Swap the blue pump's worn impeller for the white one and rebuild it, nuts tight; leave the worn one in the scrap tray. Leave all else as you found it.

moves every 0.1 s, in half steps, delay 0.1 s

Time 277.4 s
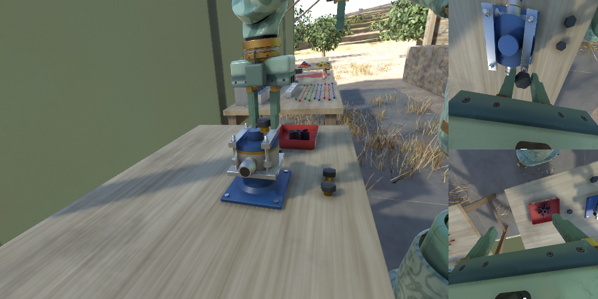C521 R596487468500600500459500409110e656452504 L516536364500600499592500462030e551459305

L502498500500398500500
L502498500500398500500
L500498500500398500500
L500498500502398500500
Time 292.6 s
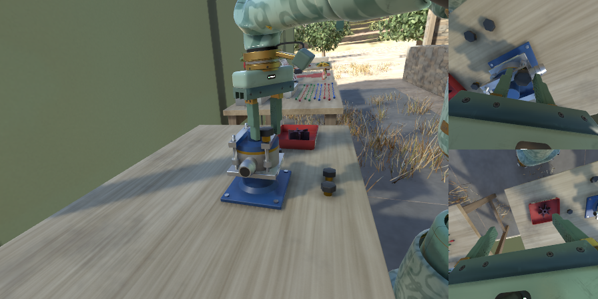C521 R596487468500600500459500409110e656452504 L517540364500600499412499452041e548485300

L500498500500508500460
L502498500500550500500
L500500500500594500500
L500500500500614500500
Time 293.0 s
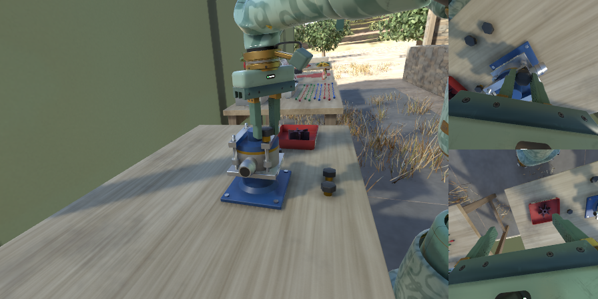C521 R597487468500600500459500409110e656452504 L517540365500600499406500467029e548485300

L500500498500618500500
L500498498500616500500
L500498498500616500500
L500498498500616500500
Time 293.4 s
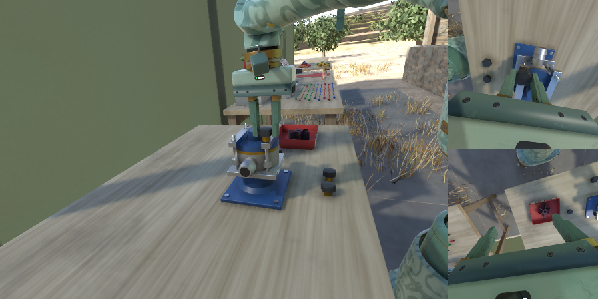C521 R597487468500600500459500409110e656452504 L517540364500600499415501552029e548481300

L500498500500618500500
L500498500500616500500
L500498498500616500500
L500498498500618500500
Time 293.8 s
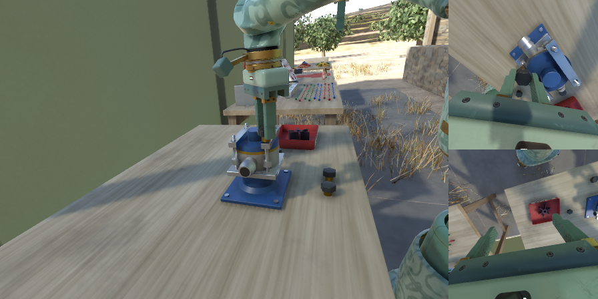C521 R597487467500600500459500409110e656452504 L517540364500600499487501599029e548478301

L500498498500618500500
L500498498500616500500
L500498500500616500500
L500498500500618500500e502480502
